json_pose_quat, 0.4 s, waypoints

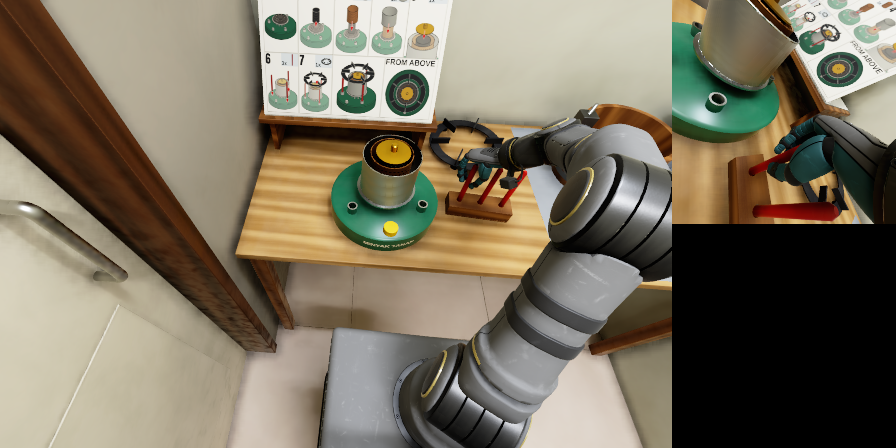R 519 -90 823, 0 0 -100, 78 63 0, 13, tips 13 27 104, 18 53 105, 4 53 105. Base. Head 6 56. Camera 10 166 1365, 55 6 -83, 10 -99 0
{"arm": {"position": [0.519, -0.090, 0.823], "rotation": [0.002, -0.431, -0.903, 0.000], "gripper": 0.013, "thumb": [0.013, 0.027, 0.104], "index": [0.018, 0.053, 0.105], "middle": [0.004, 0.053, 0.105]}, "base": [0.000, 0.000, 0.000], "head": [0.103, 0.983]}

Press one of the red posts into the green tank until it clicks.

{"arm": {"position": [0.519, -0.090, 0.805], "rotation": [0.001, -0.431, -0.902, 0.001], "gripper": 0.010, "thumb": [0.013, 0.027, 0.105], "index": [0.018, 0.052, 0.106], "middle": [0.004, 0.045, 0.105]}, "base": [0.000, 0.000, -0.001], "head": [0.104, 0.983]}
